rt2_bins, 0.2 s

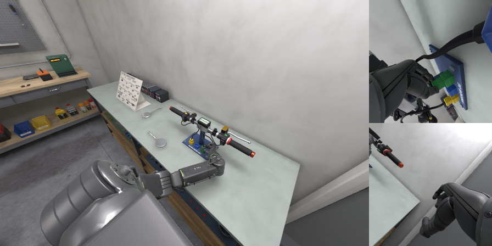R 390 -212 159, 62 17 -77, 74 19 64, 31, tips 12 9 91, 13 69 91, 5 36 62, -8 34 55, -18 32 50. L 573 314 62, 9 94 -34, -99 12 7, 6, tips 14 -26 105, 17 -49 106, 5 -40 106, -8 -36 47, -18 -35 42. Base. Head 43 40. Camera 113 57 691, 56 53 -64, 69 -73 0

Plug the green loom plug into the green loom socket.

0 128 128 128 128 128 128 156 128 128 128 128 128 128 128 128 128 128 128 128 128 128 128 128 128 125 128 128 128 255 128 128 128 128 128 128 128 128 128 128 128 128 128 128 128 128 128 128 128 128
